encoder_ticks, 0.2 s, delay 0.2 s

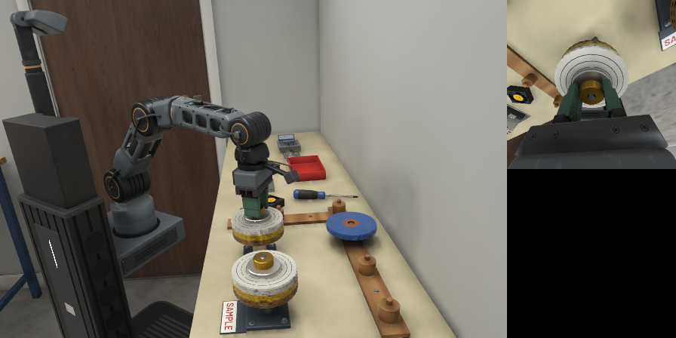R joints 95 35 62 0 83 165, 16 -545 137, 0 0 -100, -98 -18 0, 36. Torso joints 376. Base. Camera -639 -1021 535, 76 55 -35, 56 -82 -8
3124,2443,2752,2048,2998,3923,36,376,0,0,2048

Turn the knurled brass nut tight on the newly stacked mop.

3124,2445,2748,2045,3002,3950,51,376,0,0,2048
